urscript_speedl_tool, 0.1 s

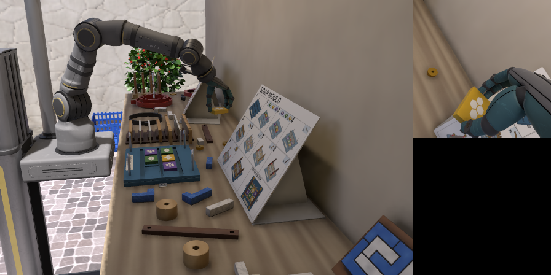R 39 301 1217, -1 100 0, 87 1 49, 49, tips 13 8 105, 17 69 105, 3 70 105. Base. Camera 490, 0 32 95, 100 0 0

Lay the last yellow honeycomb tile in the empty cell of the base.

speedl(in_tool([-0.007, -0.029, 0.024, 0.00, 0.01, -0.21]), a=5)
rq_move(147)
set_thumb([0.000, 0.000, 0.000])
set_index([0.000, 0.000, 0.000])
set_middle([0.000, 0.000, 0.000])
set_base([0.000, 0.000, 0.00])
